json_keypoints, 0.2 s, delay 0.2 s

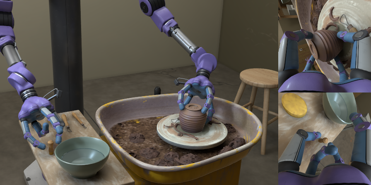R 645 -322 47, 73 11 -67, 16 -99 0, 41, tips 0 -30 179, 109 0 179, 0 30 179, 26 0 113. L 668 306 33, 54 -60 -59, -80 -16 -57, 110, tips 0 68 179, 64 0 179, 0 -62 179, -65 0 179. Camera 1994 -750 838, -79 47 -39, 50 87 2
{"right": {"points": [557.2, -335.7, 127.6, 640.4, -292.2, 47.0, 649.9, -352.0, 47.2], "thumb": [0.0, -29.9, 178.9], "index": [109.4, 0.0, 179.0], "middle": [0.0, 30.3, 179.2], "ring": [25.8, 0.0, 113.4]}, "left": {"points": [603.3, 378.3, 103.3, 616.1, 295.6, -4.6, 720.6, 316.8, 70.2], "thumb": [0.0, 68.0, 179.0], "index": [64.4, 0.1, 178.9], "middle": [-0.1, -61.9, 178.7], "ring": [-65.4, 0.0, 178.6]}}

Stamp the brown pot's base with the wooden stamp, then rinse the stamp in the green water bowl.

{"right": {"points": [557.0, -335.8, 127.6, 642.1, -304.4, 47.0, 647.7, -340.0, 47.1], "thumb": [0.0, -17.9, 178.9], "index": [109.3, 0.0, 179.0], "middle": [0.0, 17.2, 179.6], "ring": [25.8, 0.0, 113.1]}, "left": {"points": [603.3, 378.3, 103.1, 623.9, 297.3, 0.6, 712.9, 315.3, 64.4], "thumb": [0.0, 32.5, 169.7], "index": [17.0, 0.1, 162.8], "middle": [0.0, -15.4, 161.6], "ring": [-15.9, -0.1, 161.6]}}
